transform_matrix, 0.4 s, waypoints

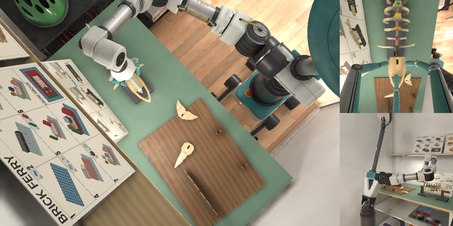R 546 -398 184, -4 16 -99, -83 54 12, 49, tips 0 -33 199, 31 19 200, -20 12 197. Base. Camera 624 -103 1468, -8 -9 -99, -73 68 0
matrix: -0.554 -0.832 -0.037 0.546 -0.825 0.543 0.156 -0.398 -0.110 0.117 -0.987 0.184; gripper: 0.049; thumb: 0.000 -0.033 0.199; index: 0.031 0.019 0.200; middle: -0.020 0.012 0.197
base: 0.000 0.000 0.000

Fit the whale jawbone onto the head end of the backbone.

matrix: -0.558 -0.826 -0.076 0.546 -0.824 0.541 0.171 -0.398 -0.100 0.157 -0.982 0.178; gripper: 0.034; thumb: 0.000 -0.026 0.198; index: 0.021 0.008 0.197
